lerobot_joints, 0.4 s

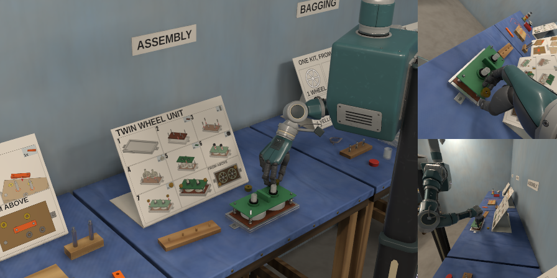R joints -7 50 -26 116 67 -58 -53, 321 -145 66, 0 -1 -100, 19 98 -1, 28, tips 14 25 124, 24 69 125, 6 69 126, -10 40 60, -21 40 54. Torso joints 843. Base. Camera -258 1300 980, 44 -78 -45, -87 -50 1
{"j1.pos": -7.1, "j2.pos": 49.6, "j3.pos": -25.5, "j4.pos": 115.5, "j5.pos": 67.3, "j6.pos": -58.2, "j7.pos": -53.0, "grip.pos": 29, "thumb_x.pos": 14.4, "thumb_y.pos": 25.4, "thumb_z.pos": 124.1, "index_x.pos": 24.3, "index_y.pos": 68.5, "index_z.pos": 125.4, "middle_x.pos": 6.1, "middle_y.pos": 68.8, "middle_z.pos": 125.6, "ring_x.pos": -9.8, "ring_y.pos": 40.1, "ring_z.pos": 60.1, "little_x.pos": -21.4, "little_y.pos": 40.4, "little_z.pos": 54.4, "t1.pos": 843.0, "forward.pos": 0.0, "left.pos": 0.0, "turn_left.pos": 0.0}

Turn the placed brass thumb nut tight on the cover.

{"j1.pos": 15.0, "j2.pos": 45.9, "j3.pos": -41.5, "j4.pos": 103.7, "j5.pos": 81.0, "j6.pos": -84.9, "j7.pos": -93.1, "grip.pos": 18, "thumb_x.pos": 15.4, "thumb_y.pos": 30.3, "thumb_z.pos": 124.1, "index_x.pos": 23.4, "index_y.pos": 62.8, "index_z.pos": 125.4, "middle_x.pos": 6.1, "middle_y.pos": 61.4, "middle_z.pos": 125.7, "ring_x.pos": -9.8, "ring_y.pos": 40.1, "ring_z.pos": 65.8, "little_x.pos": -20.9, "little_y.pos": 39.3, "little_z.pos": 60.0, "t1.pos": 843.0, "forward.pos": -0.1, "left.pos": 0.1, "turn_left.pos": 0.0}
